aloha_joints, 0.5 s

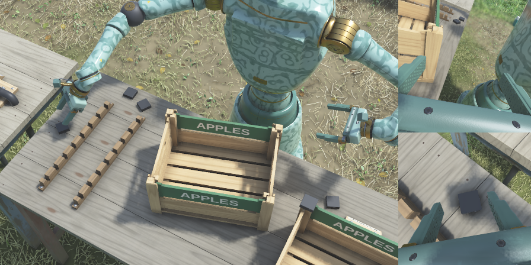R joints 85 56 -87 59 -141 60 38, 662 -575 86, 50 -39 -77, -59 -80 3, 67. L joints -13 63 32 115 -73 101 -97, 343 310 230, 4 -95 -31, -99 -8 11, 110. Torso joints 280. Base. Camera 1374 426 1553, -49 -29 -82, -48 88 -2
[-0.235, 1.092, 0.555, 2.005, -1.271, 1.768, -1.689, 1.00, 1.489, 0.969, -1.525, 1.034, -2.466, 1.048, 0.671, 0.61, 0.280, 0.000, 0.000, 0.000]

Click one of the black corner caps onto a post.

[-0.236, 1.091, 0.557, 2.006, -1.272, 1.769, -1.690, 1.00, 1.381, 0.837, -1.473, 0.748, -2.346, 0.861, 0.581, 0.61, 0.280, 0.000, 0.000, 0.000]
